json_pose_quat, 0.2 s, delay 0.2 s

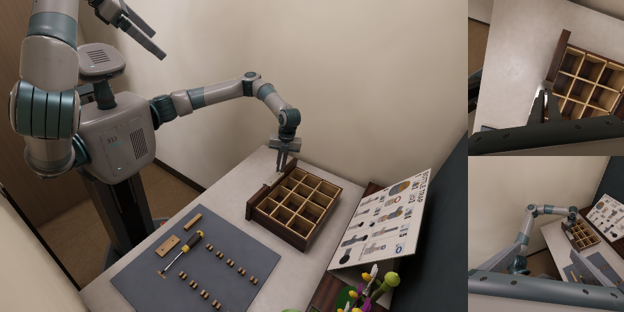R 276 90 677, 18 67 -72, 84 -48 -24, 128. L 610 409 145, 0 0 -100, 92 39 0, 8. Base. Camera 914 -410 849, -45 66 -60, 81 58 3
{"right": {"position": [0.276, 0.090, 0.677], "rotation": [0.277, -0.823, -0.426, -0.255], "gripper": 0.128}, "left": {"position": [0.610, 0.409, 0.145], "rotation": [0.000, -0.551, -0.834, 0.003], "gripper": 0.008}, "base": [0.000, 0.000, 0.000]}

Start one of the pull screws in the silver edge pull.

{"right": {"position": [0.276, 0.091, 0.677]}, "left": {"position": [0.609, 0.411, 0.138], "gripper": 0.000}}
